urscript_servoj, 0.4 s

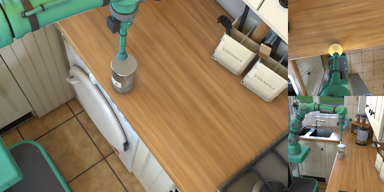R joints 5 18 7 70 -32 102 -36, 626 -45 203, 0 0 -100, 0 -100 0, 40. Torso joints 511. Camera 318 -446 1025, 31 28 -91, 80 -59 9
servoj([0.0795, 0.3145, 0.1218, 1.2234, -0.5553, 1.7808, -0.6313])
rq_move(0)
set_torso([0.511])

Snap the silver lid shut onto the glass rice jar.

servoj([0.0791, 0.2576, 0.0884, 1.2402, -0.6065, 1.8876, -0.6820])
